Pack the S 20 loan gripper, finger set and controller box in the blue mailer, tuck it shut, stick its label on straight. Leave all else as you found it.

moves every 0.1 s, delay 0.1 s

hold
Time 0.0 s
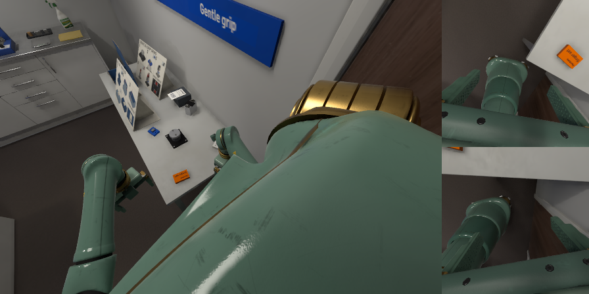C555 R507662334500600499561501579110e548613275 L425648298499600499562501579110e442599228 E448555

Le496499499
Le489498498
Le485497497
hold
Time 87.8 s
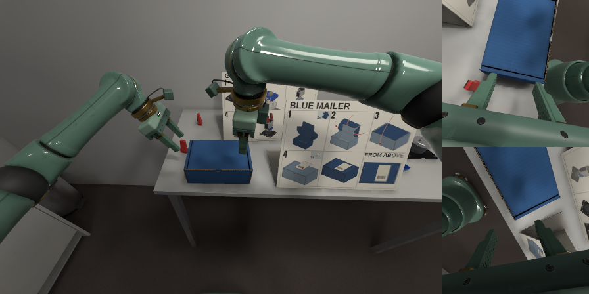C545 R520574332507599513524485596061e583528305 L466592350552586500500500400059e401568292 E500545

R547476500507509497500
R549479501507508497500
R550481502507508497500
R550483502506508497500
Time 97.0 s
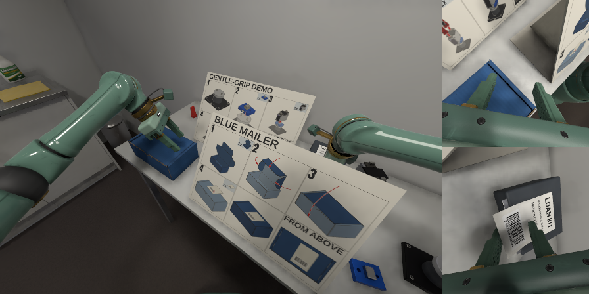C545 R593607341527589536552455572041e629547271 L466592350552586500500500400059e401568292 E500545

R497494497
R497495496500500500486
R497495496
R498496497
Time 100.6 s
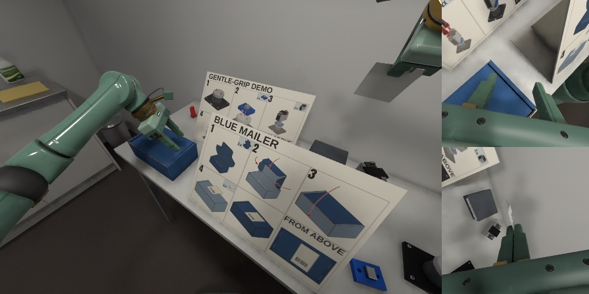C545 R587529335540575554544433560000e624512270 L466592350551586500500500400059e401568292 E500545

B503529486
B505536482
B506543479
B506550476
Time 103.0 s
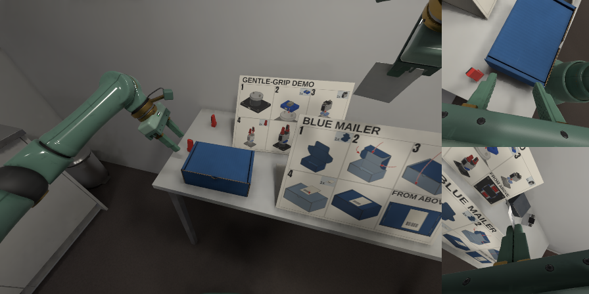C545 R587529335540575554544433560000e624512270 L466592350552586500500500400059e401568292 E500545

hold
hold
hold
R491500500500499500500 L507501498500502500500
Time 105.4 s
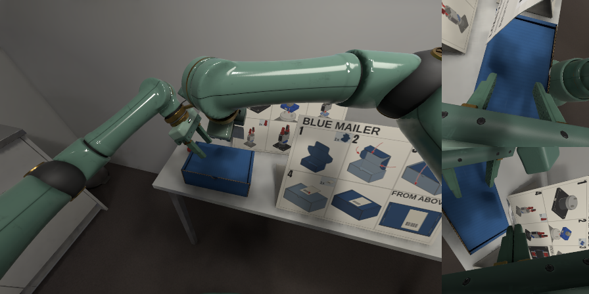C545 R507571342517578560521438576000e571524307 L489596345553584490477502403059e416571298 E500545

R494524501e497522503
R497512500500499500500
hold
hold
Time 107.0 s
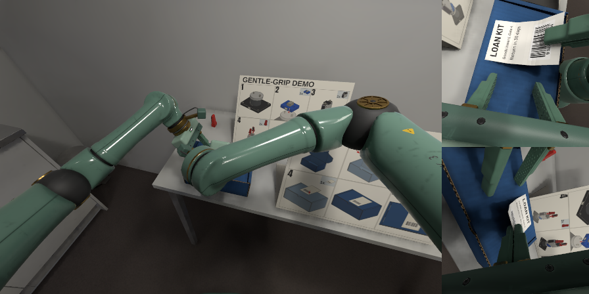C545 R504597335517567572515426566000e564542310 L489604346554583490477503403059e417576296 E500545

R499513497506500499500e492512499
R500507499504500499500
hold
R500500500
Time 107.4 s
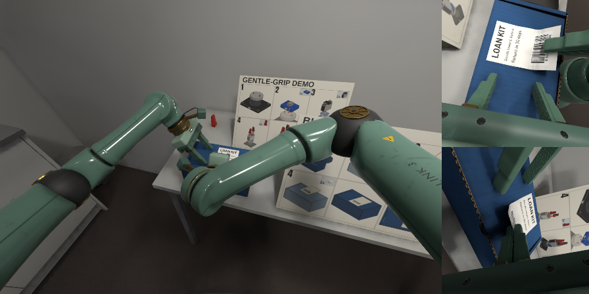C545 R504602334518561577514421560000e561546309 L489605346554583490477503403059e417576296 E500545

hold
R500499501500500500513
R501498502
R501497503
hold
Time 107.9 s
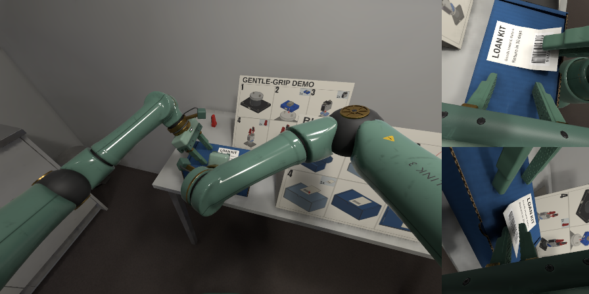C545 R504601334518561577514421560013e561546309 L489605346554583490477503403059e417576296 E500545

R500499500499500500500
R499500496496500501500
R498500492493500502500
R497501487489500502503
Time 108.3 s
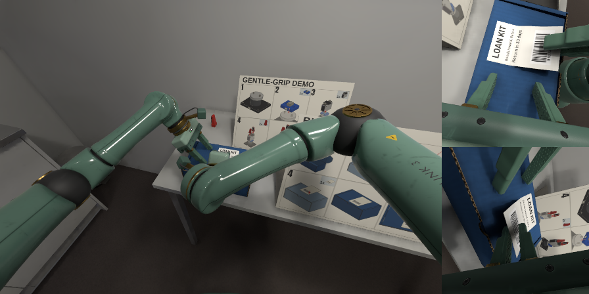C545 R503601333517564575515423563013e562545309 L489605346554583490477503403059e417576296 E500545

R496499484486500503500
R496490485485500503500
R498482490486500503494
R502482506487500503500
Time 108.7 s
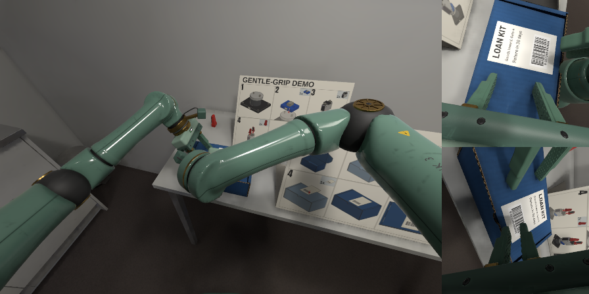C545 R502598326514578561517438576013e563543310 L489605346554583490477503403059e417576296 E500545

R505486524487500503497
R509493537487500503500
R511498543488500503495
R511506544491500503500e508520497
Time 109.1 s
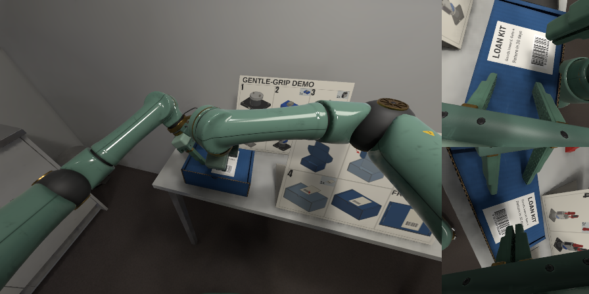C545 R504593337511589544520454587000e570543309 L489605346554583490477503403059e417576296 E500545

R510513542493500502500
R508518534
R506520525
R503518515
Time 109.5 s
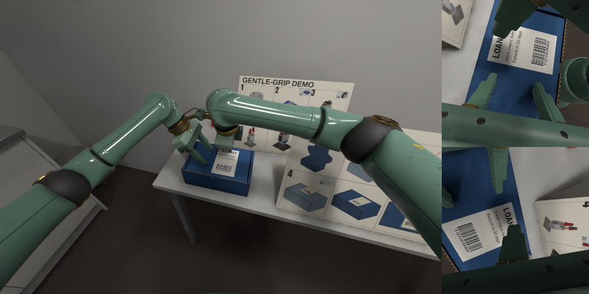C545 R508599353509593536521463591000e572550308 L489605346554583490477503403059e417576296 E500545

R501514507
R500508502
hold
hold
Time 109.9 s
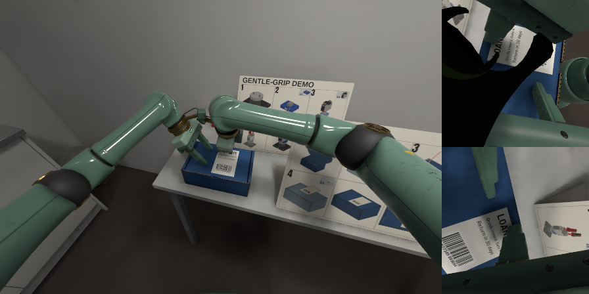C545 R509604356509593536521463590000e571554308 L489605346554583490477503403059e417576296 E500545

hold
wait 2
R500501502
hold
hold
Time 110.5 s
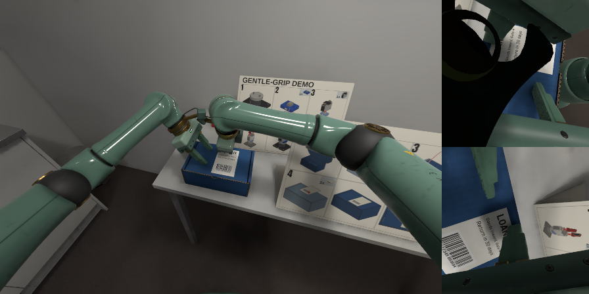C545 R509604356509593537521462590000e571555308 L489605346554583490477503403059e417576296 E500545

hold
R499501500
R500502500
R500504501
R500504501
R500505500
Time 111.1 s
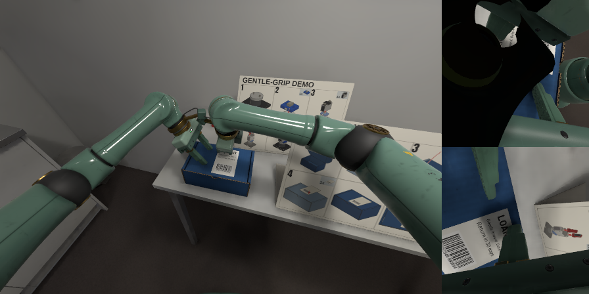C545 R508605356509593537521462590000e571555308 L489605346554583490477503403059e417576296 E500545

R499504497
R498504492
R497505486
R496505481
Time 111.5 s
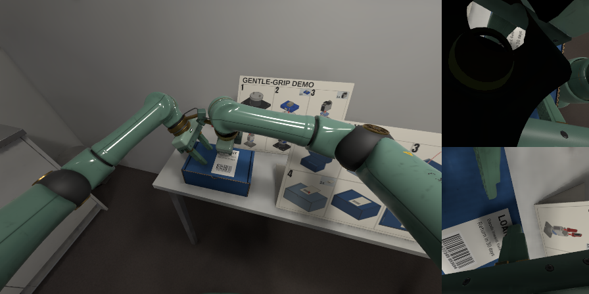C545 R508605355509592538521461590000e571555307 L489605346554583490477503403059e417576296 E500545

R495505479
R494504478
R494504478
R494504478
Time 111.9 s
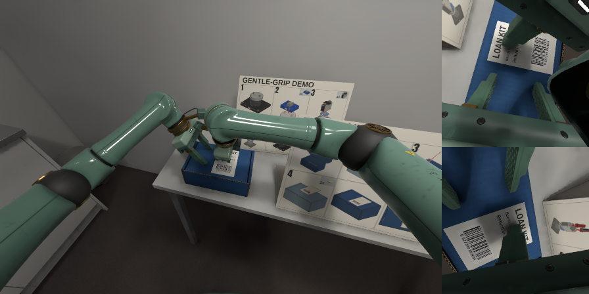C545 R507605347509592538521461590000e572555308 L489605346554583490477503403059e417576296 E500545

R494504478
R495504479
R495504479
R495504480
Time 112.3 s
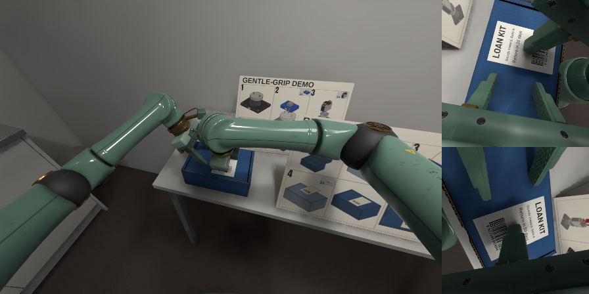C545 R505605339509592538521461590000e572554308 L489605346554583490477503403059e417576296 E500545

R495504482
R496504486
R497504490
R498504493
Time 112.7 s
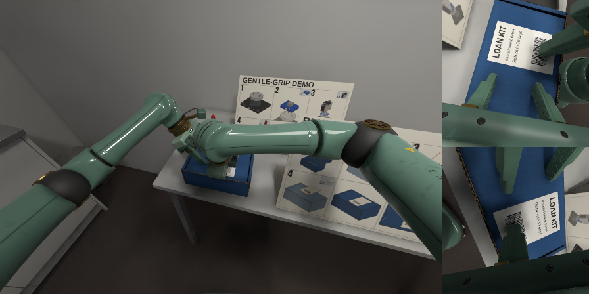C545 R503605333509592538521461590000e571553308 L489605346554583490477503403059e417576296 E500545

hold
hold
hold
R499496497 L500501500
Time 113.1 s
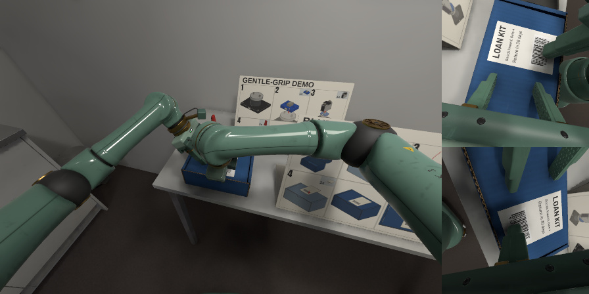C545 R503606332509592538521461590000e571552308 L489605346554583490477503403059e417576296 E500545

R500487497498500501512 L499493500500500502506
R506475497498499502500 L495479497501500502500
R513469492498499504533 L489469492503500503516
R523472485496498507500 L477470486505499506500
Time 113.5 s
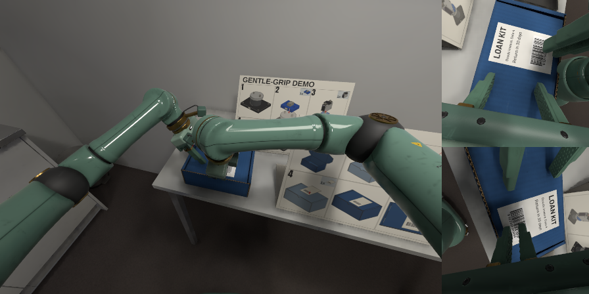C545 R504600330507593536521463591012e573548308 L489601345553584490477503403065e416573296 E500545

R532479480494498510533 L468476482507499509514e469486492
R536482479494497511500 L463479480508499511500
R537483478494497511527e553505477 L463479479508499511512
R534484479494498510500e549505474 L465480480507499510500
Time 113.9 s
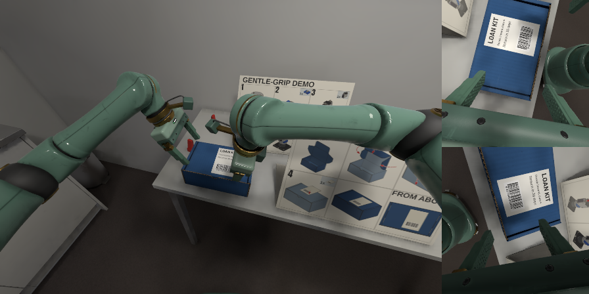C545 R516590323493595530522472593074e592545303 L476590339542591500478510403093e403567294 E500545

R530486481494498509511e543503473 L468483483506500509505
R523489486495498507500e533501477 L475487487504500507500
R516493490496499504500e522501484 L483491491502500504500
R508497495498500502500 L492496496501500502500
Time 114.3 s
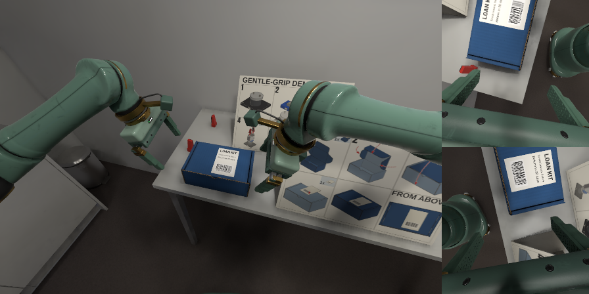C545 R528583316480595522522482596110e610546293 L463582332531595510478517404110e392559289 E500545

L497499499
hold
hold
hold
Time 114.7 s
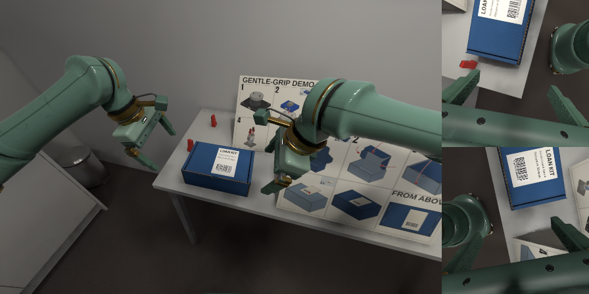C545 R530583314478595521522484596110e612546290 L461582331529595511477518404110e390558288 E500545

hold
R500500499
hold
hold
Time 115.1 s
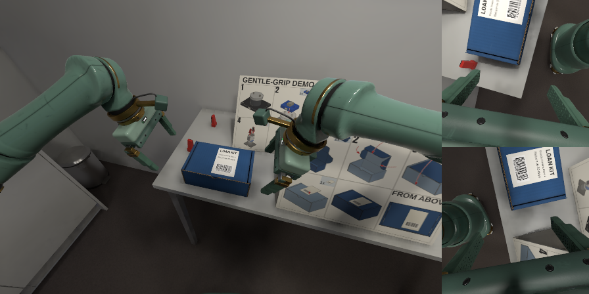C545 R530583314478595521522484596110e612546290 L461582331529595510477517404110e390558288 E500545

hold
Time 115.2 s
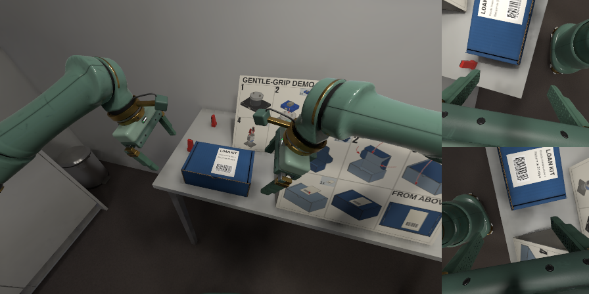C545 R530583314478595521522484596110e612546290 L461582331529595510477517404110e390558288 E500545

hold
hold
hold
R500499499
done
